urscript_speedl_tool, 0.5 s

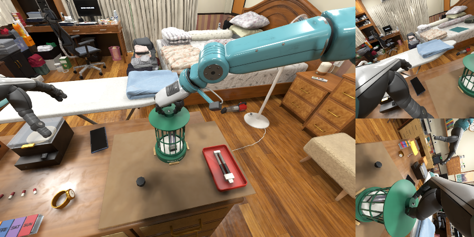R -31 308 380, -4 90 43, -99 2 -14, 15, tips 16 25 124, 15 66 125, 6 45 63. L -304 234 280, 37 92 14, 34 0 -94, 96, tips 14 27 114, 21 -121 115, 4 -122 116. Base. Head -17 42. Camera 536, 0 67 75, 100 0 0

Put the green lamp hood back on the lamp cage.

speedl(in_tool([0.006, 0.001, 0.010, 0.00, 0.00, 0.00]), a=5) # right
rq_move(254) # right
set_thumb([0.000, 0.000, 0.000]) # right
set_index([0.000, 0.000, 0.000]) # right
set_middle([0.000, 0.000, 0.000]) # right
speedl(in_tool([0.000, 0.000, 0.000, 0.00, 0.00, 0.00]), a=5) # left
rq_move(1) # left
set_thumb([0.000, 0.000, 0.000]) # left
set_index([0.000, 0.000, 0.000]) # left
set_middle([0.000, 0.000, 0.000]) # left
set_base([0.000, 0.000, 0.000])
set_head([0.00, 0.00])
